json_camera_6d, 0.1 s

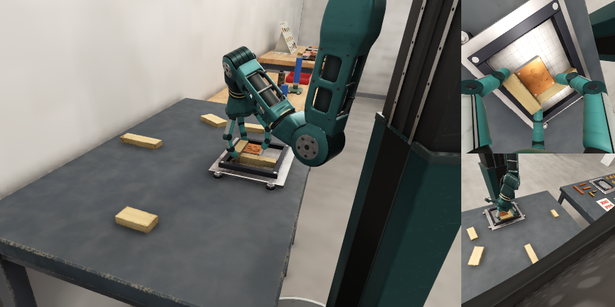R 52 -23 889, 19 92 33, 16 31 -94, 89, tips 0 -61 152, 37 21 152, -48 27 152. Camera 411, 5 -90 -44
{"arm": {"position": [0.052, -0.023, 0.889], "rotation": [0.968, -0.232, 0.093, 0.163, 0.305, -0.938], "gripper": 0.089, "thumb": [0.000, -0.061, 0.152], "index": [0.037, 0.021, 0.152], "middle": [-0.048, 0.027, 0.152]}}

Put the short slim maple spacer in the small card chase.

{"arm": {"position": [0.052, -0.014, 0.892], "rotation": [0.968, -0.232, 0.092, 0.162, 0.305, -0.938], "gripper": 0.076, "thumb": [0.000, -0.056, 0.152], "index": [0.040, 0.023, 0.152], "middle": [-0.041, 0.023, 0.151]}}
